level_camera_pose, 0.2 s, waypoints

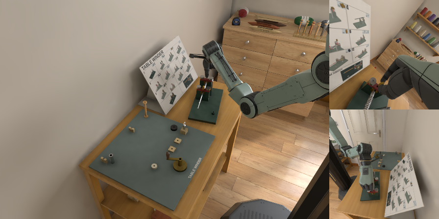R 231 842 1260, 1 100 3, 29 -3 96, 1, tips 19 41 148, 22 66 150, 8 54 76, -13 52 68. Base. Camera 976, -1 66 75, 100 2 0
R558711565501600503529497596001t500500500i500500500m500500500r500500500 B500500500

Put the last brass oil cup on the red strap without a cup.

R558711565501600504529496596000t502515496i503485495
